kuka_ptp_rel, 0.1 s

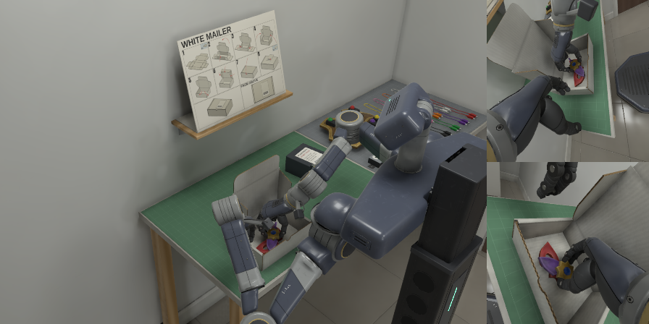R joints 3 88 -100 105 49 -69 76, 378 119 804, 0 0 -100, 81 59 0, 36, tips 15 16 125, 24 65 125, 6 70 125, -10 41 62, -22 40 56. L joints 87 65 -60 118 98 -100 -31, 330 288 889, -5 7 -100, -50 86 9, 74, tips 15 -2 124, 24 -91 125, 7 -91 125, -10 -41 66, -22 -39 60. Torso joints 442. Base. Camera -440 1017 1952, 59 -56 -58, -68 -73 1

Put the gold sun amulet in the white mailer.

R: GRIP(21.5)
L: GRIP(73.5)
